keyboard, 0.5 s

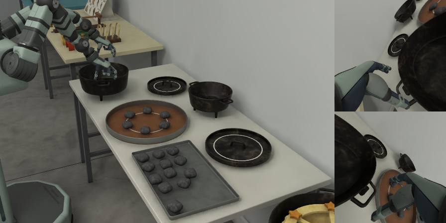R -311 764 1838, 0 100 -1, 99 0 13, 81, tips 12 -9 104, 20 87 105, 5 87 105, -8 34 55. L -353 759 2156, 1 100 0, -99 1 -13, 81, tips 13 9 104, 20 -86 105, 5 -88 105, -9 -34 55. Base. Camera 1675, 0 46 89, 100 0 0

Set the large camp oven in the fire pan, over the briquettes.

R> d1 s1 L> d1 s1 x1 B -1 17 0.0
